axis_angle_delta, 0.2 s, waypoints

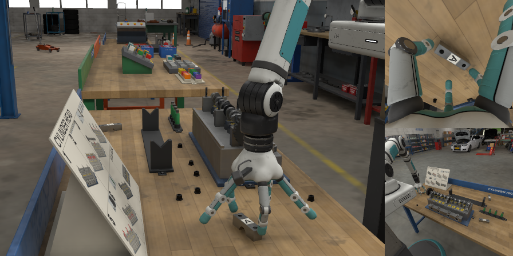R 509 334 36, 0 0 -100, -5 -100 0, 100, tips 0 -58 147, 113 -36 129, 34 47 147, -34 47 147, -111 -36 131. Base. Camera 789 1182 466, -16 -95 -26, -99 17 1

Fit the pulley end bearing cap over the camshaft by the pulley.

position: 0.0 0.0 -1.1; rotation: -0.36 -0.59 0.72 0.6; gripper: 10.0; thumb: 0.0 0.0 0.0; index: 0.0 0.0 0.0; middle: 0.0 0.0 0.0; ring: 0.0 0.0 0.0; little: -0.2 0.0 -0.2
